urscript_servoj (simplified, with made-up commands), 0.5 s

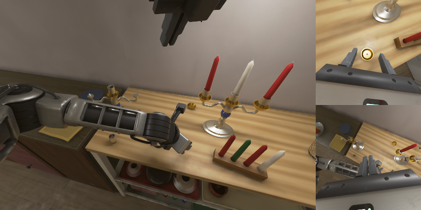R joints 128 34 -85 114 -80 85 64, 398 -51 405, 52 19 -83, 34 -94 0, 5. L joints 79 11 -104 108 -133 56 56, 380 -114 59, 32 -45 -83, -81 -58 0, 64. Torso joints 375. Base. Head -5 43. Camera 123 -7 480, 73 -6 -68, -8 -100 0
right: servoj([2.2400, 0.5850, -1.4796, 1.9855, -1.3954, 1.4830, 1.1198])
right: rq_move(244)
left: servoj([1.3808, 0.1942, -1.8094, 1.8784, -2.3256, 0.9859, 0.9806])
left: rq_move(107)
set_torso([0.375])
set_base([0.000, 0.000, 0.0000])
set_head([-0.0830, 0.7447])

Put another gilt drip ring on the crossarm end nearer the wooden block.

right: rq_move(238)
left: servoj([1.3033, 0.1639, -1.8509, 1.7854, -2.4004, 0.9276, 0.9742])
